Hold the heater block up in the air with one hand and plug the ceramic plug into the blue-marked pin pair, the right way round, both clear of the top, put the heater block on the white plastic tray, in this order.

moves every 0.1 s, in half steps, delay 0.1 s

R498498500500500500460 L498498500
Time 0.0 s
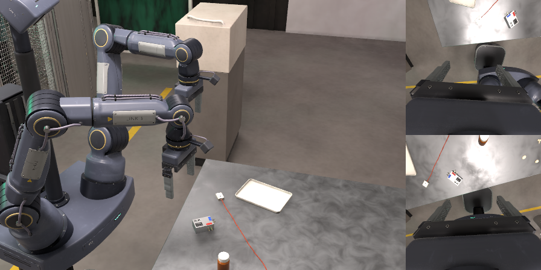C531 R484685493500600500456500410110e409618472 L488670564500600500456500410110e420615603

R498504502500496496460
R498514506500490492460
R500530512500482486500
R503546520499474482467
R503556524497472480500
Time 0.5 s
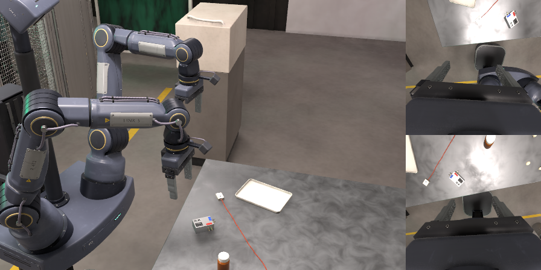C531 R485691496508600500467503406073e406617472 L488670564500600500456500410110e420615603

R503560524497470478500
R505560524499470478500
R505560522499470478500
R507560522499472478500
R507560520499472478500
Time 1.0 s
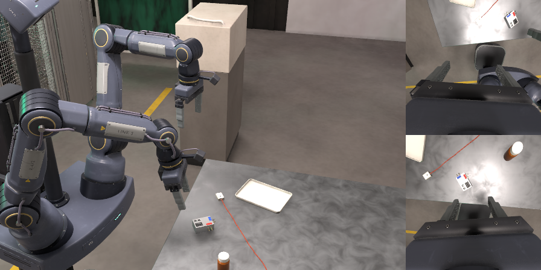C531 R486707502527596503494505400069e406617471 L488670564500600500456500410110e420615603

R509562520499470478500
R511560518499470480500
R512556514499472480500
R512554512499472478500
R508542510499474480500
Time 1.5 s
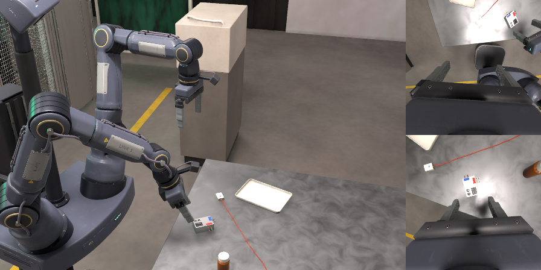C531 R490723506542590511521503402069e411620472 L488670564500600500456500410110e420615603

R504526506500478484500
R502512504500486490500
R500504500
hold
hold
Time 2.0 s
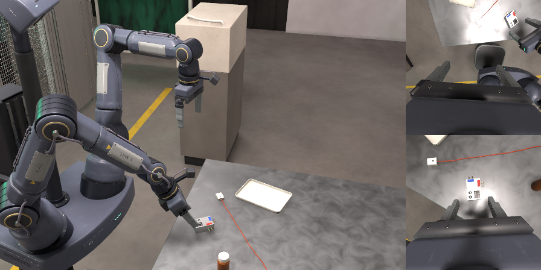C531 R491727507547587516532500405069e413621472 L488670564500600500456500410110e420615603

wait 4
R496498498
hold
hold
R498498500
R500502500
R506514502
R514528504
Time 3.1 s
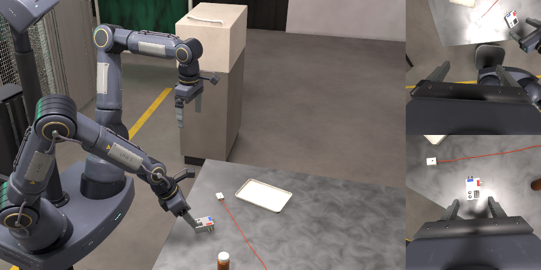C531 R491728507547587516531501405069e414621473 L488670564500600500456500410110e420615603

R522538505
R522540507
R516532506
R510518504
R502508502
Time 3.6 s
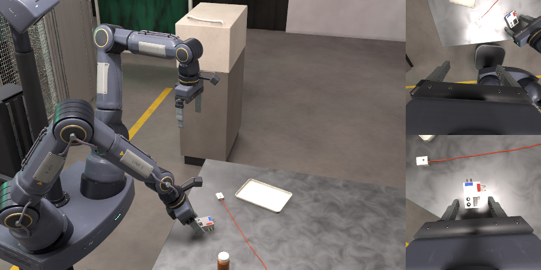C531 R496736509547587516531501405069e422626477 L488670564500600500456500410110e420615603

hold
hold
R498498498498500500460
R498498498498500500460
R498498500500500498460
R498498498500500498460
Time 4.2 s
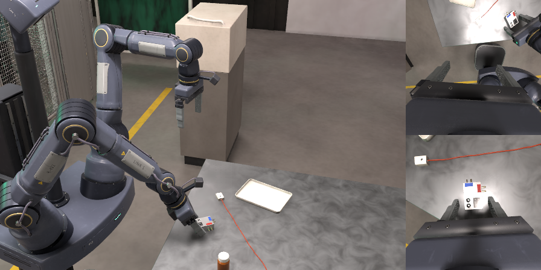C531 R496737509547587515531500405056e423626478 L488670564500600500456500410110e420615603

R498498498500500500460
R498498500500500500460
hold
hold
hold
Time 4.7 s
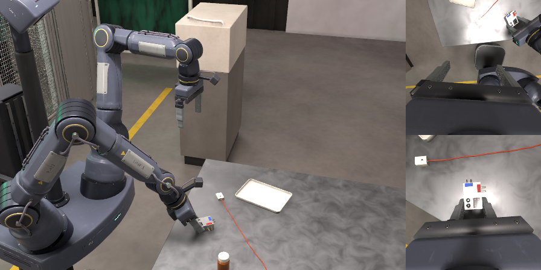C531 R496737509548587516532500405040e422626478 L488670564500600500456500410110e420615603

hold
R498486498 L502512498498506496460
R496472498 L512530498494514494460
R498454500 L522556497490524492460
R498442500502500500500 L532574497488528490500
R506432502510502500500 L536584497488530486500
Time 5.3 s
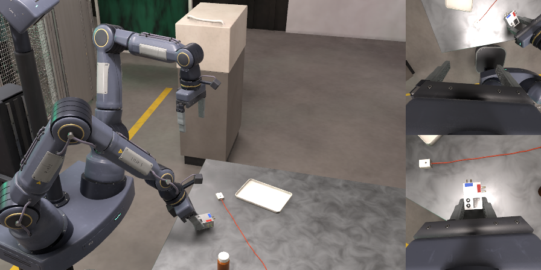C531 R496731509548587515532500405040e418623474 L492679563503600495445497416110e421614603

R512430504518504497500 L536586495486530486500
R518430507528506495500 L536588495486532486500
R522430511534508495500 L534588495486532486500
R526430511538508495500 L534588495488532486460
R528430511540508495500 L532590493488530486467
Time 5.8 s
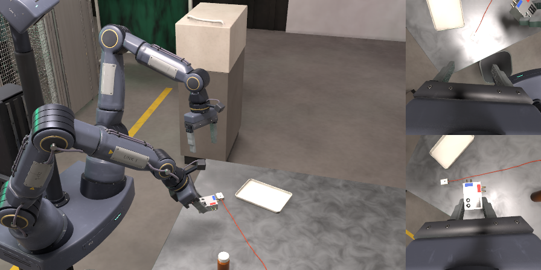C531 R501713511551581531527519406040e413624459 L501702562510598481424495435074e429614599

R530430511540508495500 L530590491486530488500
R530432511538508495500 L526586489486530488500
R530432511538508495500 L522582489488530486500
R530432509540508493500 L516574490488530486500
R532428509540508493500 L508556490488526488500
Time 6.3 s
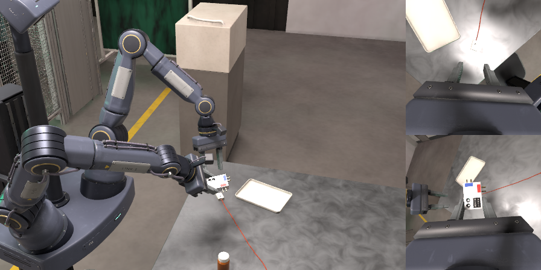C531 R509696514556564552521549416040e413630445 L509724560513593466409498459048e446618595

R532432509538508495500 L504532492492520492500
R530434509540508495500 L500514494496512494500
R528440507538508495500
R520454503532506495500
R512470504524504495500
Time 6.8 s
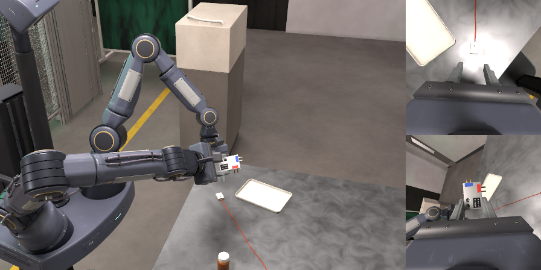C531 R518680516563542566518574435040e416639436 L510731558513591460405500470048e451620596

R504486502514502498500
R500494502506502498500
hold
hold
R496498498
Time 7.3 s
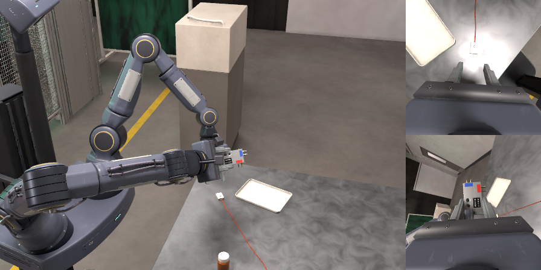C531 R519677516565535568519579441040e417641434 L510731558513591460405500470048e451620596

hold
L496498500
L496496500
hold
hold
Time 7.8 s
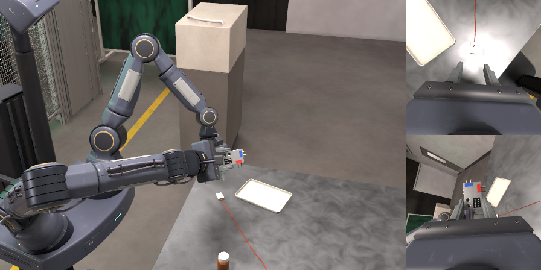C531 R519677516565535568519579441040e417641433 L510731559513591460405500470048e450620596

hold
L505500478
L513504456
L516518444
L514532446
L509532462
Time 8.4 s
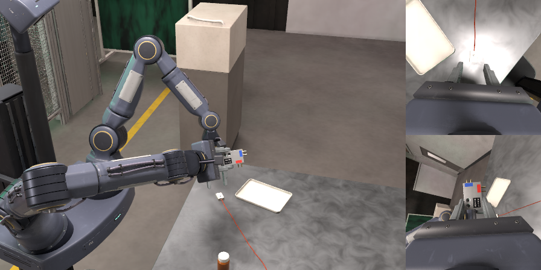C531 R519677516565535568519579441040e417641434 L513733550513591460405500470048e457622592

L505522478498502500500
L502510492
L498504498500500500500
hold
L496498500500500500460
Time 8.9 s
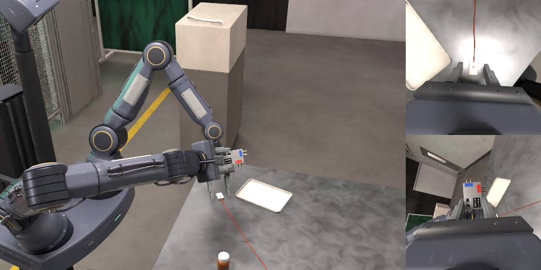C531 R519677516565535568519579441040e417641433 L514738546512591459404500470048e461624591

L498498500500500500460
L498498500500500500460
hold
L498498500500500500460
L498498500500500500470
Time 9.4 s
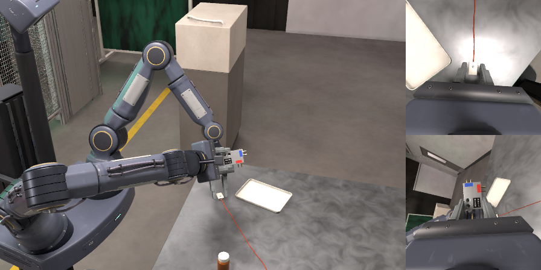C531 R519677516565535568519579441040e417641433 L514738546512591459404500470021e461624591

hold
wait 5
L498486500
L498472500
L498454500
L498446498
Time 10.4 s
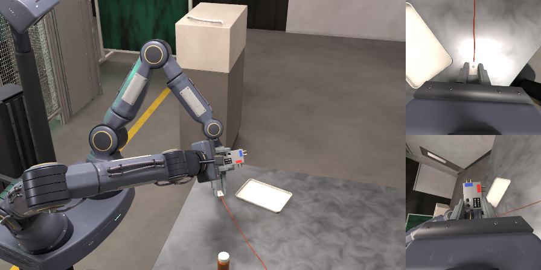C531 R519677516565535568519579441040e417641433 L514733546512591459404500470021e458622591

L502448494492498504500
L504456492484496508500
L506464488476494515500
L508464484473494519500
L509464480469494521500
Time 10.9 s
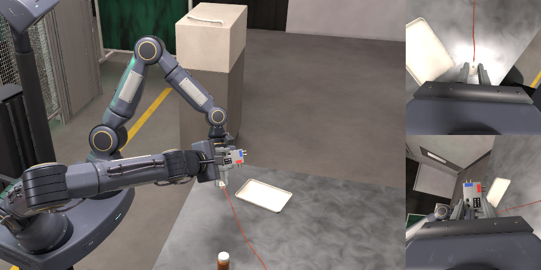C531 R519677516565535568519579441040e417641433 L515722543506585447406486468021e455621594

L511464480467494521500
L513464480467492521500
L513464480469492521500
L513464480469492521500
L511464480469494521500
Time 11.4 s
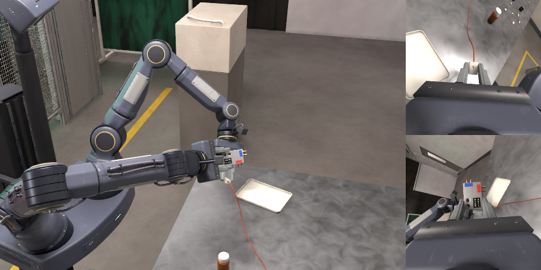C531 R519677516565535568519579441040e417641433 L519713538495567426414460470021e461626596

L513464480467494521500
L515464480467492521500
L515464482469492521500
L513464480469492521500
L515464480469492521500
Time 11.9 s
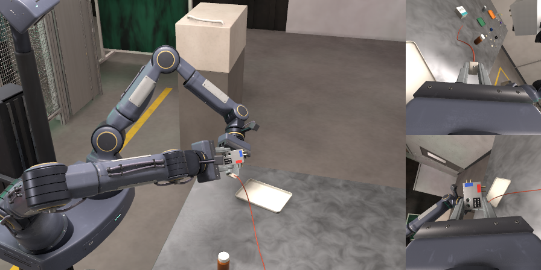C531 R519677516565535568519579441040e417641433 L523704533490541409425437479021e468632599

L515464482469492519500
L515464482469494519500
L515464482467494521500
L517464481467492521500
L517464481469492521500
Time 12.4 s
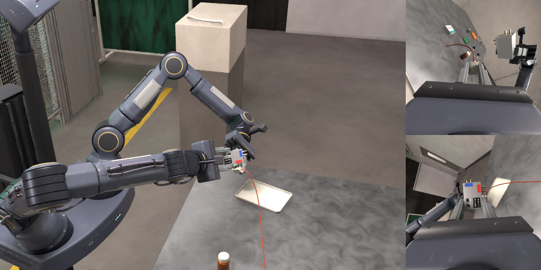C531 R519677516565535568519579441040e417641433 L528695528491512401439421496021e474639601

L515464482469492521500
L515462482467492521500
L516464484469492521500
L518464483469492521500e520522497
L518464483469492521500
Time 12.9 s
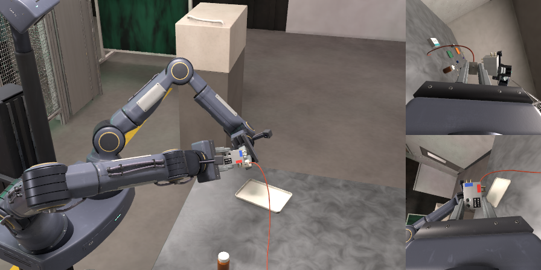C531 R519677516565535568519579441040e417641433 L534686524499483401455412516021e478645602

L515464482469494519500
L516464484469494521500
L516466484469492521500
L516464484469492521500
L514464484469492521500
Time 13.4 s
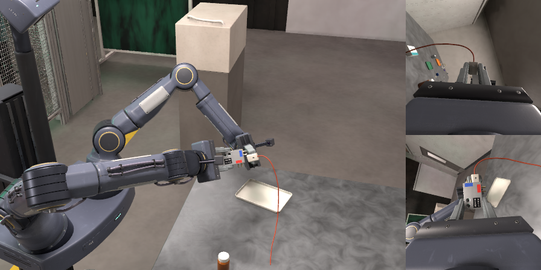C531 R519677516565535568519579441040e417641433 L538678520510457410470413538021e482650602

L510464484469492521500
L505466482469492521500
L494474484474494517500
L484482488480496513500
L482490495
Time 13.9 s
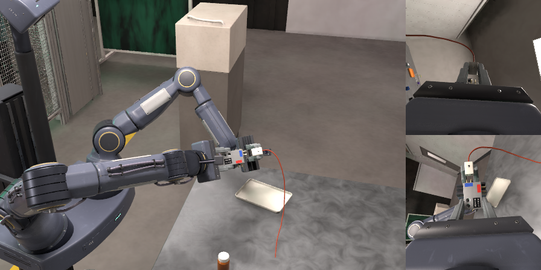C531 R519677516565535568519579441040e417641433 L539671516524440424481420557021e484653602

L486498498496498502500
hold
hold
hold
L494498498500502498500
L492498496
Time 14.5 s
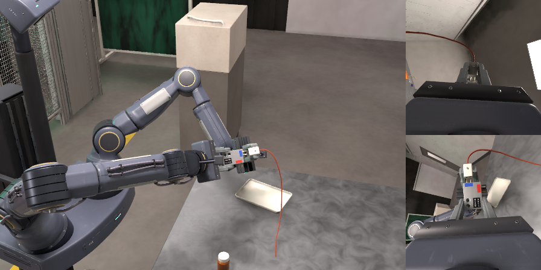C531 R519677516565535568519579441040e417641433 L538671516525438425481421559021e484653602

L490498496
L490498498
L490498500
L490500500
L488500500
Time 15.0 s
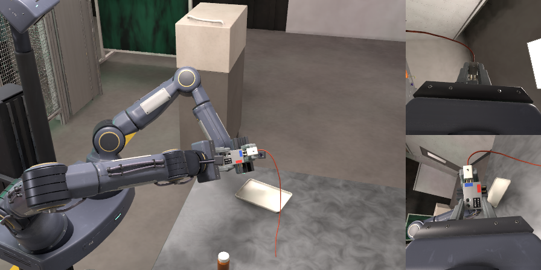C531 R519677516565535568519579441040e417641433 L536671516524438425481421559021e484653602

L490500500
hold
L494498498
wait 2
L488500500
L482502501
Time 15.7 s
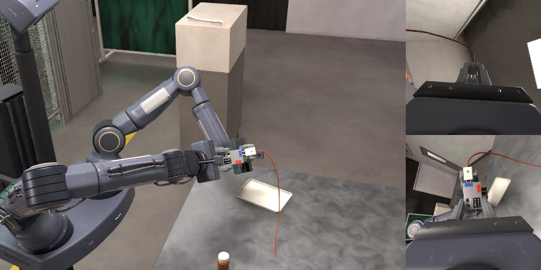C531 R518677516565535568519579441040e417641433 L535671516524438425481421559021e484652603

L478502499
L478502499
L476502497500502498500
L474504497
L474504497
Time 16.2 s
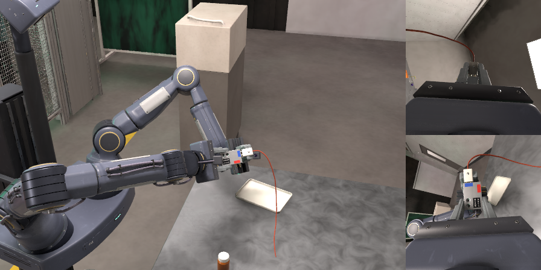C531 R517678516564536568519579441040e416641433 L532672516526438426481421559021e483652603

L476502497
hold
L482500495
L490498494
L498496494
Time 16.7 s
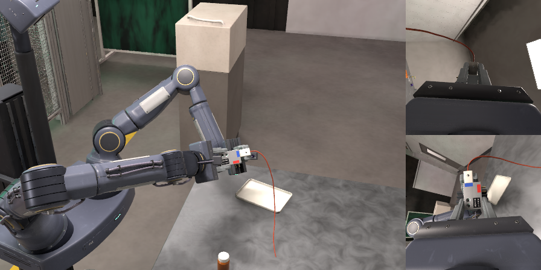C531 R517678516563536569519579441040e416641433 L531672516527438426481421559021e483652603

L504496496
L506494496
L508496498
L506496498
L504496500
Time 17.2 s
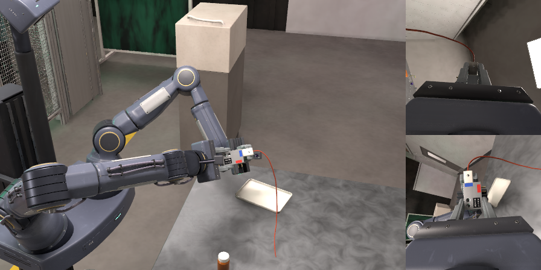C531 R519677516565535567519579441039e417641434 L533671516524438425481421559021e484653603

hold
L502498502
hold
L498498500500500500500
hold
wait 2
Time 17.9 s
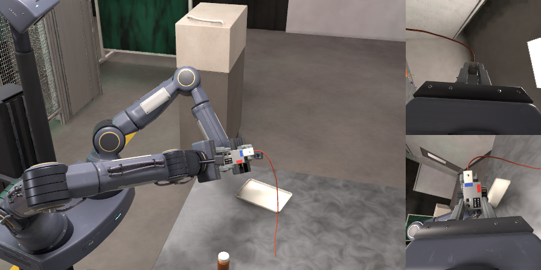C531 R519677516565535567519579441039e417641434 L533671516523438425481421559021e484652603

L498498500
hold
hold
hold
L498498498500500500523
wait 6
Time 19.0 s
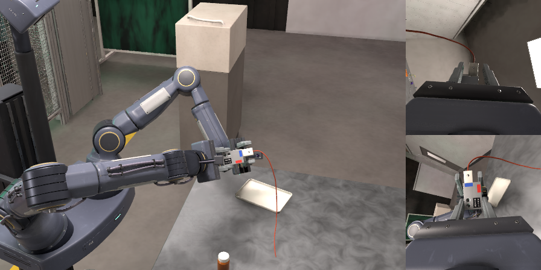C531 R519677516565535568519579441039e417641433 L534671515524438425481421559044e484653603

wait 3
L496504510
L497514520500498500500
L491526534
R498500502 L487530544
R502508510492502502500 L490522566502500498500
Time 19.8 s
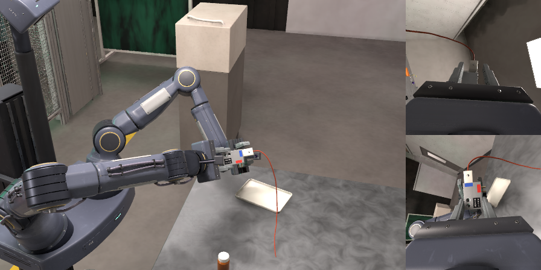C531 R519677516565535568519579441039e417641434 L532676522524438425481421559044e483654606

R509520520484504506500 L496510584506502498500
R519534539474506509500 L503496596510504498500
R528550551466508511500 L507490596514504496500
R530556557464508511500 L509484596516504496500
R530556555464508511500 L511482594516504496500
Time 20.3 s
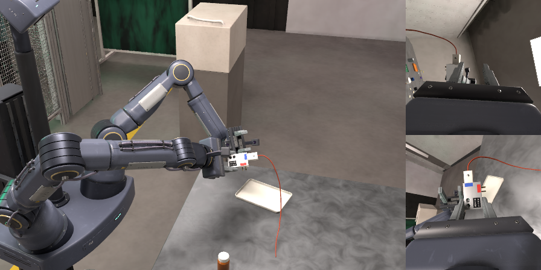C531 R525688526564555554509564424040e423631457 L534676546521445419481417551044e475649614

R530556553464510513500 L511480592514504496500
R530556553462510513500 L511480592514504496500
R530558553462510511500 L511478594514504496500
R528562551462510511500 L511478594514504496500
R527562549464508511500 L511478590514504496500
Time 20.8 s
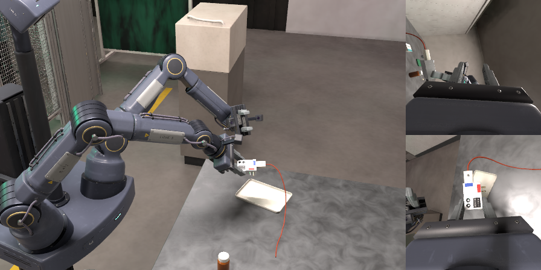C531 R533703540560575528497537407040e430633492 L537671570516456412479411541044e468646619

R525564549464508511500 L511478592514504496500
R525564545464510511500 L510478584514504496500e495520524
R521568543464510511500 L510480576514504496500e493528532
R517568536470506509500 L506486554512502498500e495526528
R513562528478504507500 L503490534508502498500e497520520
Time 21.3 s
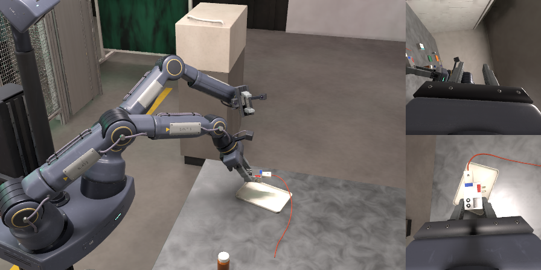C531 R539721552552586499487506401040e440657517 L540667591512467406478407530044e466650625

R506546514488502502500 L498492514
R502530506496502500500
L496498498
R498502498
hold
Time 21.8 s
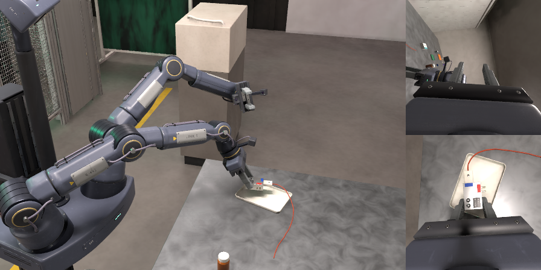C531 R541729554550586493486501401040e442667521 L541667593511468406478407529044e466651626

hold
R496510500
R496522498498498500500
R496528498
R498522498
R498514498
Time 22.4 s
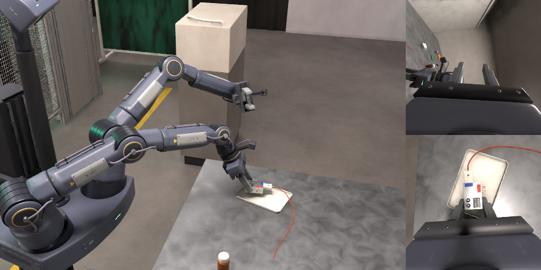C531 R541733554550586493486500401040e443670522 L541667593511468406478407529044e466651626

R496508498
R496504498
R496502500
hold
R496500498
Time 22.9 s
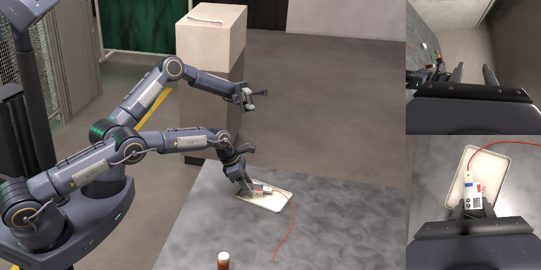C531 R541736554550586493486500401040e443670522 L541667593511468406478407529044e466651626

hold
hold
R496502498500500500516
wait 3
R498496498
hold
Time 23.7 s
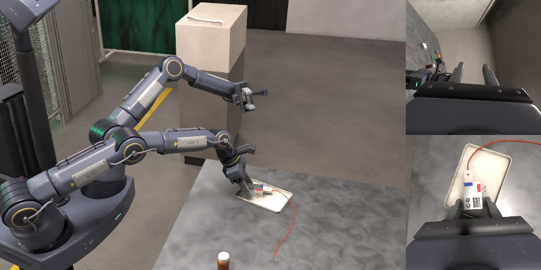C531 R541736554550586493486500401056e443670522 L541667593511468406478407529044e466651626

R496494500
R492488500
R484476500
R476462501
R468448505
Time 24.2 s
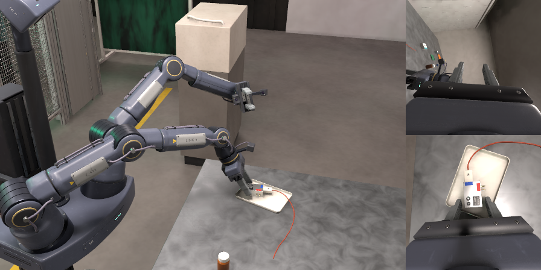C531 R539732554550586493486500401056e441665522 L541667593511468406478407529044e466651626

R462436509
R458428509
R456424513
R456426515
R458430515
